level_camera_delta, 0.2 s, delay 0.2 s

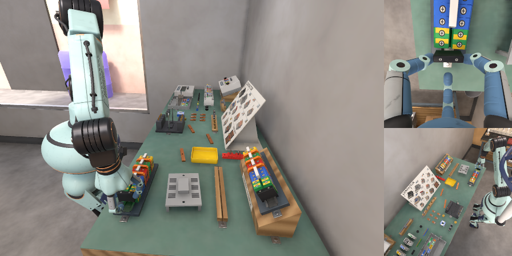R -201 442 412, 2 98 21, 86 9 -50, 45, tips 0 -34 147, 29 19 147, -19 11 144. Base. Camera 1328, 1 44 90, 100 -1 0

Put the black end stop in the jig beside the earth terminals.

R500503500500500500491t500504499i498494499m493504502 B500500500
